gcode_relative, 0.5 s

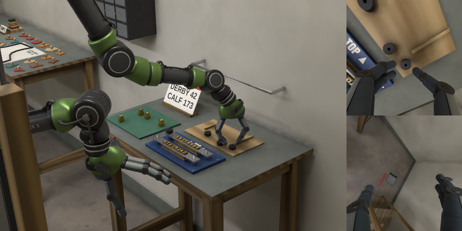R 361 -230 229, 67 -2 -74, 74 -2 67, 126, tips 0 -75 146, 12 74 147, -12 74 147. L 575 424 39, 0 -1 -100, 100 7 0, 33, tips 0 26 146, 12 -25 147, -12 -24 146. Base. Camera 548 -1250 888, -10 91 -41, 100 9 -4

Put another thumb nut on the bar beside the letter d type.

T2 G91 G1 X2.6 Y0.2 Z-19.5 A0.2 B0.0 C0.0 S24.7
T2 M100 (thumb) 0.0 -5.7 0.2
T2 M100 (index) 0.0 5.4 0.0
T2 M100 (middle) 0.0 3.4 1.2
